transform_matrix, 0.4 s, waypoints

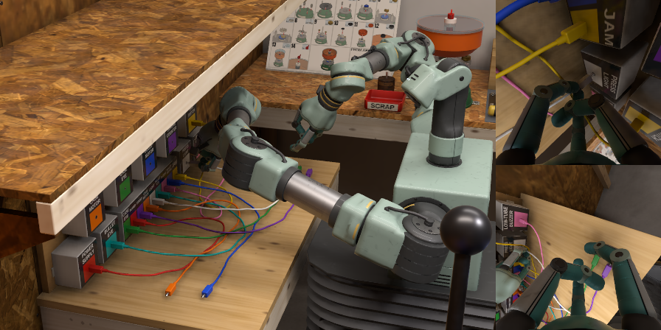R 407 -323 75, 57 -15 -81, -78 21 -59, 28, tips 0 28 103, 17 10 147, -17 10 147. L 619 -208 41, 54 -30 -78, 84 25 49, 13, tips 0 -28 100, 7 -3 143, -7 -4 143. Base. Camera -33 1433 846, 28 -86 -42, -95 -30 -1
right matrix: -0.255 -0.784 0.566 0.407 -0.967 0.207 -0.149 -0.323 0.000 -0.586 -0.811 0.075; gripper: 0.028; thumb: 0.000 0.028 0.103; index: 0.017 0.010 0.147; middle: -0.017 0.010 0.147
left matrix: -0.048 0.838 0.543 0.619 0.921 0.248 -0.302 -0.208 -0.388 0.486 -0.783 0.041; gripper: 0.013; thumb: 0.000 -0.028 0.100; index: 0.007 -0.003 0.143; middle: -0.007 -0.004 0.143
base: 0.000 0.000 0.000

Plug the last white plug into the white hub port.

right matrix: -0.255 -0.784 0.566 0.407 -0.967 0.207 -0.149 -0.323 0.000 -0.585 -0.811 0.075; gripper: 0.029; index: 0.017 0.010 0.146; middle: -0.016 0.010 0.147
left matrix: -0.048 0.837 0.545 0.624 0.920 0.249 -0.302 -0.206 -0.388 0.487 -0.782 0.043; gripper: 0.000; index: -0.003 -0.001 0.137; middle: 0.002 -0.002 0.138
